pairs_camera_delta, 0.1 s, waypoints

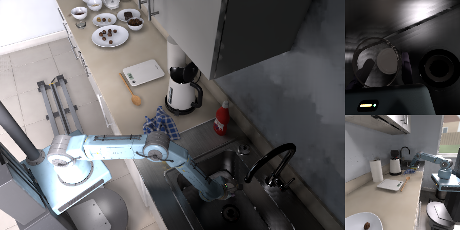R 292 385 1300, 66 28 69, 29 76 -58, 68. Base. Camera 2025, 1 -62 -78

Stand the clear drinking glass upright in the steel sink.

position x=+0 y=+0 z=+0 rotation rx=+0.1 ry=+0.0 rz=+0.0 grip=+4 | base forward=+0 left=+0 turn_left=+0.0
